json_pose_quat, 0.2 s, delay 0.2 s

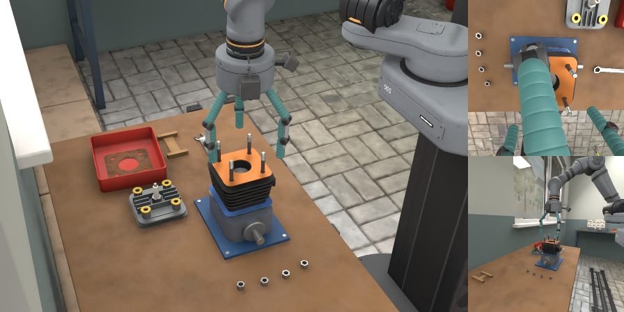R 504 23 189, 1 2 -100, 70 -72 -1, 126. Base. Camera 863 844 852, -30 -74 -61, -92 38 0
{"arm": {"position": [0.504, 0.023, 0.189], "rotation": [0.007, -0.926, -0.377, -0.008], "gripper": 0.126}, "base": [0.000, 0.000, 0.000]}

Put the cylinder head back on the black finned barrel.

{"arm": {"position": [0.549, -0.008, 0.222], "rotation": [0.004, -0.954, -0.301, -0.001], "gripper": 0.073}}
